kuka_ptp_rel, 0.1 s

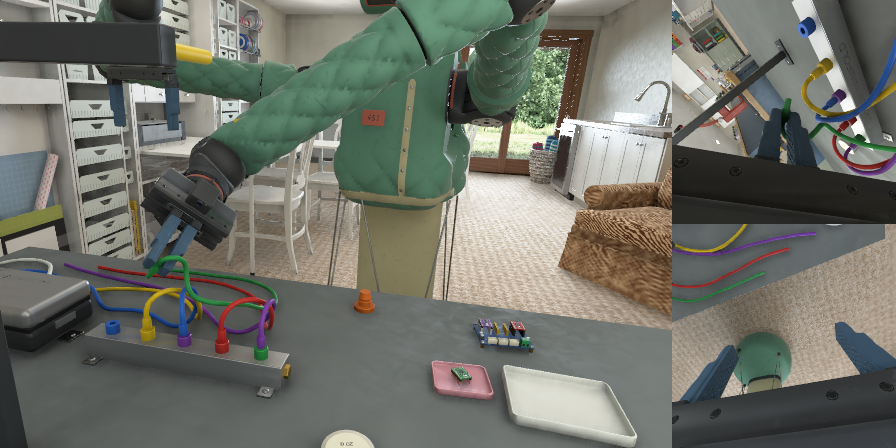R joints 104 66 -90 118 -79 98 -127, 651 -353 259, 0 0 -100, 0 -100 0, 110. L joints 109 5 -127 94 40 -75 -16, 918 -104 122, 89 19 -42, -43 67 -61, 8. Torso joints 531. Camera 1301 242 316, -91 -30 -28, -33 94 4

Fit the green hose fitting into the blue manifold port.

L: PTP_REL {A1 -1.56, A2 -1.11, A3 -0.13, A4 -1.45, A5 -4.03, A6 -0.89, A7 -9.10}
L: GRIP(0.4)
